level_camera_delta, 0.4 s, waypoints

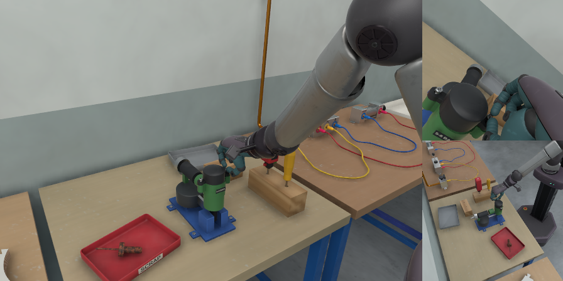R 49 436 747, -17 95 26, -52 -31 80, 0, tips 17 36 106, 19 55 107, 7 44 67, -10 42 59, -22 41 53. Camera 1455, 1 42 91, 100 -2 0

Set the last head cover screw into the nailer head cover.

R502501497t500501499i500499499m500500500r500500500l500500500
